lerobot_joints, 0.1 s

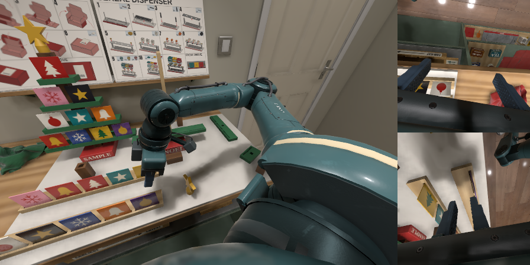R joints 96 53 -84 133 94 -78 18, 348 -114 125, 13 28 -95, -89 45 1, 24. L joints 73 84 -54 136 91 -95 21, 342 314 145, 25 -1 -97, 49 86 12, 110. Torso joints 296. Base. Head -44 36. Camera 92 -60 440, 58 -56 -59, -69 -72 0
{"right_j1.pos": 95.6, "right_j2.pos": 52.6, "right_j3.pos": -84.4, "right_j4.pos": 132.8, "right_j5.pos": 94.3, "right_j6.pos": -78.0, "right_j7.pos": 17.7, "right_grip.pos": 22, "left_j1.pos": 72.7, "left_j2.pos": 84.0, "left_j3.pos": -53.9, "left_j4.pos": 136.2, "left_j5.pos": 91.2, "left_j6.pos": -94.9, "left_j7.pos": 21.0, "left_grip.pos": 100, "t1.pos": 296.3, "forward.pos": 0.0, "left.pos": 0.0, "turn_left.pos": 0.0, "pan.pos": -43.8, "tilt.pos": 36.1}

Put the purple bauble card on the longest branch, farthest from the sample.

{"right_j1.pos": 96.2, "right_j2.pos": 44.1, "right_j3.pos": -86.8, "right_j4.pos": 131.2, "right_j5.pos": 93.2, "right_j6.pos": -78.9, "right_j7.pos": 23.5, "right_grip.pos": 22, "left_j1.pos": 72.7, "left_j2.pos": 84.0, "left_j3.pos": -53.9, "left_j4.pos": 136.2, "left_j5.pos": 91.2, "left_j6.pos": -94.8, "left_j7.pos": 21.0, "left_grip.pos": 100, "t1.pos": 296.1, "forward.pos": 0.0, "left.pos": 0.0, "turn_left.pos": 0.0, "pan.pos": -43.8, "tilt.pos": 36.1}
